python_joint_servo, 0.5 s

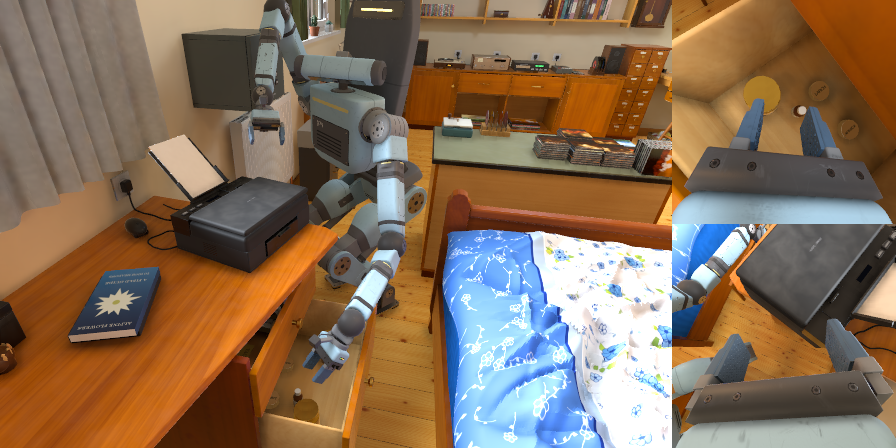R joints 156 -6 -138 114 69 12 -108, 461 124 674, 25 68 -69, 97 -23 12, 94. L joints 16 28 26 62 46 -55 136, 616 716 192, 69 -1 -72, -2 -100 0, 47. Torso joints 97. Camera 978 1384 1102, -47 -73 -50, -85 53 1
right.servo_j([2.718, -0.096, -2.401, 1.984, 1.210, 0.210, -1.876])
right.gripper.move(0.094)
left.servo_j([0.276, 0.489, 0.449, 1.090, 0.796, -0.961, 2.370])
left.gripper.move(0.047)
torso.move(0.097)

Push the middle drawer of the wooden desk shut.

left.servo_j([0.238, 0.618, 0.550, 1.072, 1.020, -1.121, 2.145])
